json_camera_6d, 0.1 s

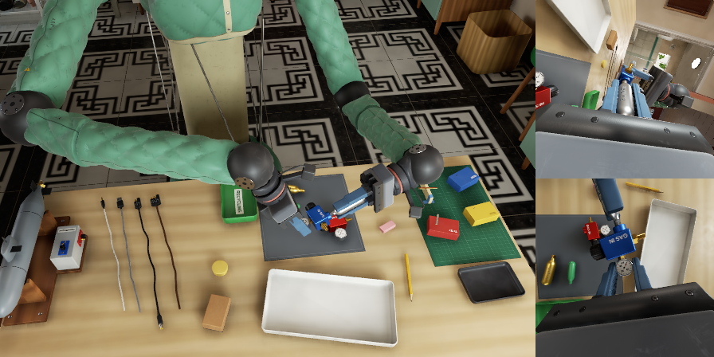R 74 98 951, 51 59 63, 26 60 -76, 27. L 156 67 952, -88 47 -8, -22 -55 -81, 21. Camera 920, -2 -65 -76
{"right": {"position": [0.074, 0.098, 0.951], "rotation": [0.823, -0.548, -0.153, 0.256, 0.597, -0.760], "gripper": 0.027}, "left": {"position": [0.156, 0.067, 0.952], "rotation": [0.422, 0.696, -0.581, -0.215, -0.545, -0.810], "gripper": 0.021}}

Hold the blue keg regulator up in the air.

{"right": {"position": [0.073, 0.098, 0.951], "rotation": [0.823, -0.547, -0.155, 0.254, 0.598, -0.760], "gripper": 0.000}, "left": {"position": [0.158, 0.065, 0.952], "rotation": [0.350, 0.527, -0.774, -0.323, -0.708, -0.628], "gripper": 0.000}}
